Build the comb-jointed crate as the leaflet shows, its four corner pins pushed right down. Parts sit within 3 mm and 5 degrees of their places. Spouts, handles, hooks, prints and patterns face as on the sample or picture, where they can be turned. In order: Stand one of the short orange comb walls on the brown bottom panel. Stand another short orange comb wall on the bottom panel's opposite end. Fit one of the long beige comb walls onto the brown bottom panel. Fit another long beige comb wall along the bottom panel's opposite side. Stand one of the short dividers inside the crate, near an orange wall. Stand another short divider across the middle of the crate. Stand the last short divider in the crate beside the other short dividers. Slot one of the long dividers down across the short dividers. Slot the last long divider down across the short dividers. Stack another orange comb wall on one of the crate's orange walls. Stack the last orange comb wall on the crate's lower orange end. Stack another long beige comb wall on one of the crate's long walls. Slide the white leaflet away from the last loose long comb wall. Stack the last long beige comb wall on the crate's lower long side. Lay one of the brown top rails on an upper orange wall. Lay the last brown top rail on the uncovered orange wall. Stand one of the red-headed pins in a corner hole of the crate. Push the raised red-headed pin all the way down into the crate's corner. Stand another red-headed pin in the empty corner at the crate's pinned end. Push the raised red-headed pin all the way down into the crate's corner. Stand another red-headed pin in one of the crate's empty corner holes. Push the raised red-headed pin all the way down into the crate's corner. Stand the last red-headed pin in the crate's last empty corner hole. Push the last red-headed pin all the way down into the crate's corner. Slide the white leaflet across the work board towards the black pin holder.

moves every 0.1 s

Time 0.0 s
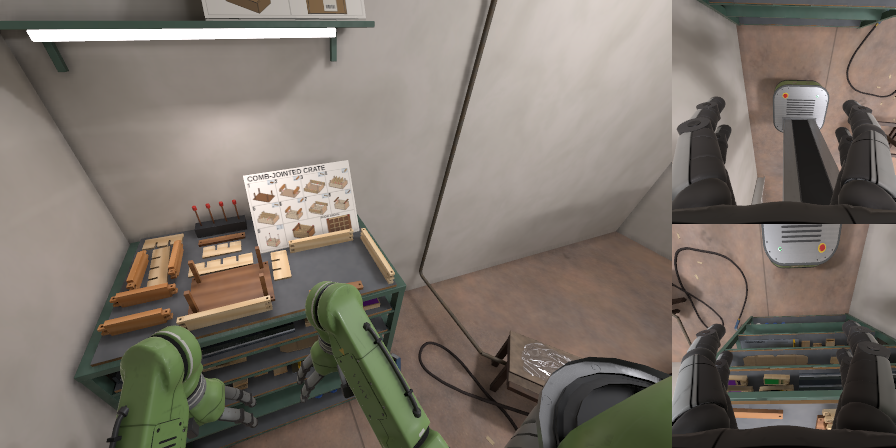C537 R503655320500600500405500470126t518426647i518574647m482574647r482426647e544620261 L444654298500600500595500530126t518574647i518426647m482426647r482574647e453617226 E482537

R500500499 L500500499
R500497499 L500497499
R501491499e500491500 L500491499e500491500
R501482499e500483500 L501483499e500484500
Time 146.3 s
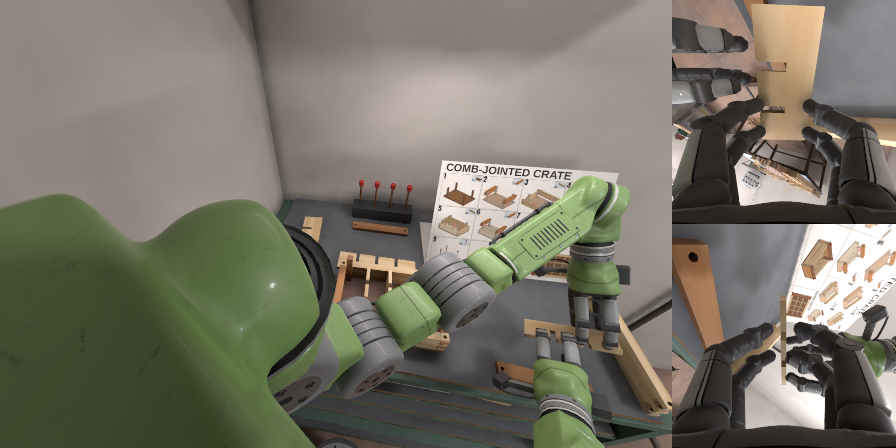C544 R606629303556538574484418555022t518481646i518519646m482519647r482481647e541644198 L626625309515582445556539573042t518528645i518470645m482470646r482531646e549592311 E556544

hold
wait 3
R501501503501501500500
R504503507
R506505509501501501500
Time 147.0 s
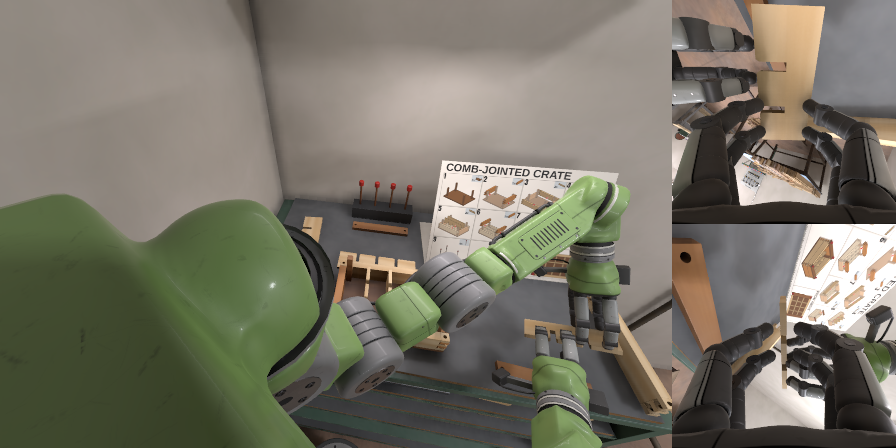C544 R608630305556538573485417554022t518481646i518519646m482519647r482481647e541644199 L626625309515582445556539573042t518528645i518470645m482470646r482531646e549592311 E556544

R507505510
R506505509
R505503507
hold
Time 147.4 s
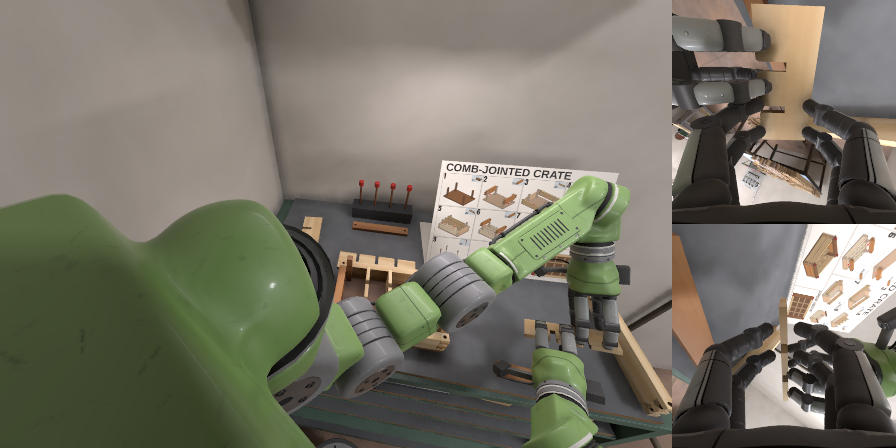C544 R611632308556538573486417554022t518481646i518519646m482519647r482481647e543645202 L626625309515582445556539573042t518528645i518470645m482470646r482531646e548592310 E556544

hold
hold
Rt500505500i500496500m500495500r500505500
hold
Rt500505500m500495500r500505500
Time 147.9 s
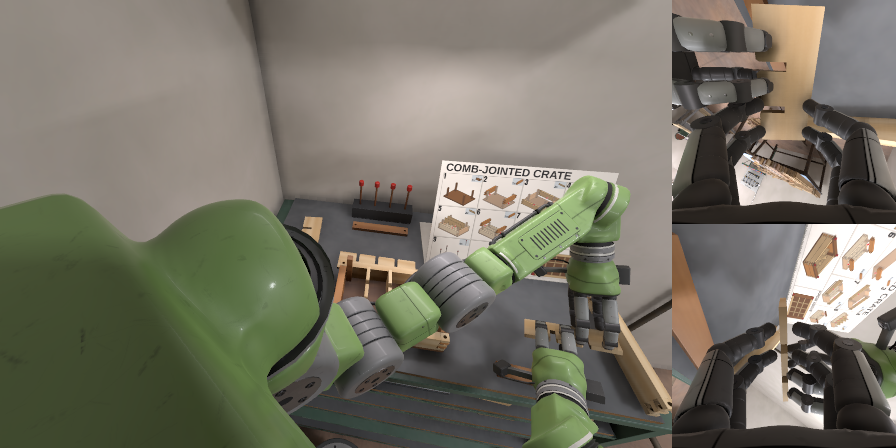C544 R611632308556538573486417554016t518485646i518516646m482516647r482485647e543645202 L626625309515582445556539573042t518528645i518470645m482470646r482531646e548592311 E556544

Rt500505500i500496500m500495500r500505500
Rt500505500i500496500m500495500r500505500
Rt500505500i500496500m500495500r500505500
Rt500499500i500496500m500495500r500505500
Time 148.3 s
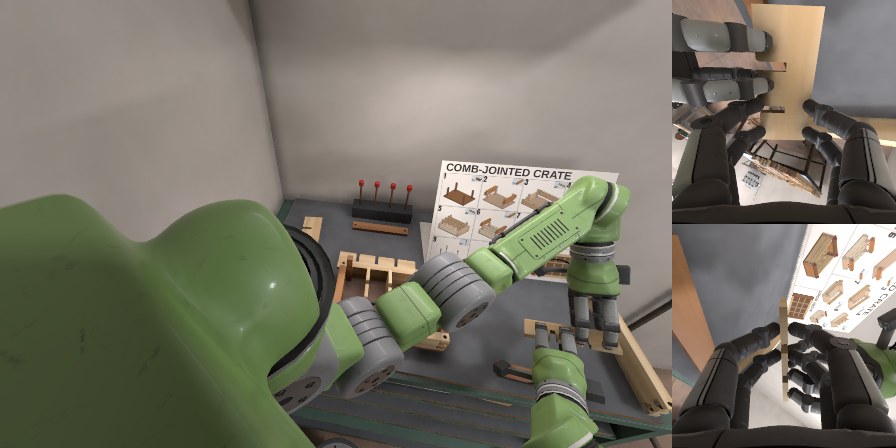C544 R611632308556538573486417554006t518490647i518512646m482511647r482490647e543645202 L626625309515582445556539573042t518528645i518470645m482470646r482531646e548592311 E556544

Rt500499500i500496501m500500499r500501500
Rt500505498i500496498m500494497r500506497
Rt500511496i500488494m500486493r500515493
Rt500516492i500480489m500478489r500523488
Rt500516492i500478489m500476488r500524488
Ri500479489r500523488
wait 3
Lt500484495i500527491m500527491r500471490
Lt500496499i500512498m500512497r500486497
Lt500509501i500495501m500495500r500504500
